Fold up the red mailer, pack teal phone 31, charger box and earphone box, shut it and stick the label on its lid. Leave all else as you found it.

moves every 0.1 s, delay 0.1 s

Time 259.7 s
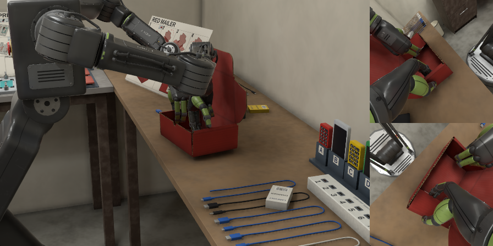C520 R515649636527575439470566569062t515509625i524585626m506586625r490541561l478540555e504591576 L495658682501600499468501595003t517459622i522440624m506442623r490457556l478458551e431574737

R501500494503501501500t500496500i500504500m500504500r500499503l501498503
R501500495503500502500i500503500r500500502
R501500496503500502500
Rr500500501l500501501
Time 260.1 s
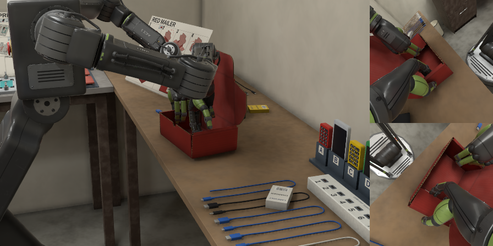C520 R515649635524578443469562572070t515505625i524590626m506591625r490540565l479538558e505592573 L495658682501600500468501595003t517459622i522440624m506442622r490457556l478458551e431574737

hold
Rm500497501l500501501
Ri499499500
Rm501496501
Ri500499500m501495500
R499500498502500501500
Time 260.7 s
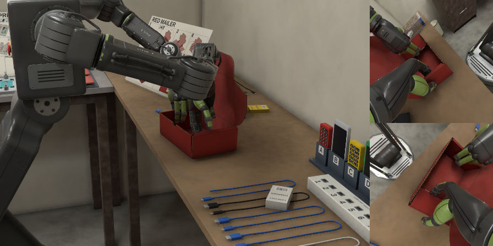C520 R515649635524579444469561573071t515505625i523590625m506592626r490540566l479539559e505592572 L495658682501600500468501595003t517459622i522440624m506442622r490457556l478458551e431574737

R500501496509500504500m500494499
R500501493514499506500
R501502492516499507500m500495500
R501502493517500507500m500495500
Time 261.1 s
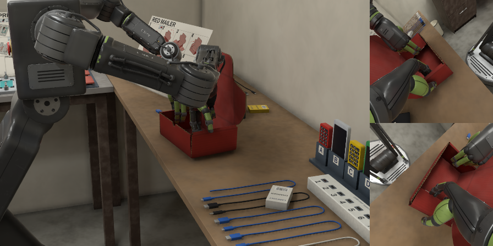C520 R515650634519588456465548580070t515505625i524589625m506590625r490540566l479539559e505594565 L494658682501600500468501595003t517459622i522441624m506442622r490457556l478458551e431574737

R500502495517500508500 Lm499514494
R500502495517500508500t500502500i500499500m500497500
R501501496517500508500t500500499m500499500e492510474
R501500496517500507500t500501500m500499500e492509476
